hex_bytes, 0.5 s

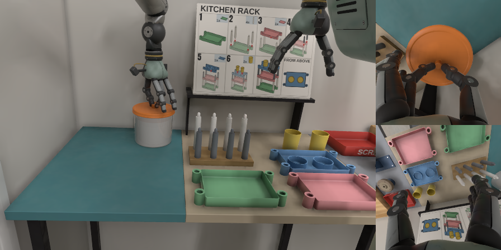R 307 87 703, 0 100 0, -99 0 13, 126, tips 0 -75 145, 23 74 147, 0 74 147, -23 74 147. L -104 255 883, 2 100 -3, -71 4 71, 10, tips 0 15 145, 23 -78 145, 0 -13 147, -23 -78 145. Base. Camera 400, 2 35 94, 100 -5 0

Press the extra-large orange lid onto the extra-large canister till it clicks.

8008008008008008000008008008008008008008008008008008008008067FE829800800800FEE80084A8188007C47DC80079C8278007BF7D9800800800
